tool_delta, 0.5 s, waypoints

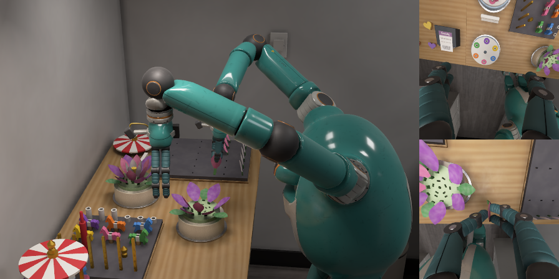R 8 954 1778, -10 99 7, 4 -6 100, 1, tips 0 -9 145, 12 8 147, -12 8 147. L -121 708 1228, 0 100 -1, 2 1 100, 126, tips 0 75 145, 12 -74 147, -12 -74 147. Base. Camera 1148, -1 45 89, 100 2 0

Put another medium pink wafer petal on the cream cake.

R502366497487523412499t500503499i500496499m500497499 L500500500 B500500500
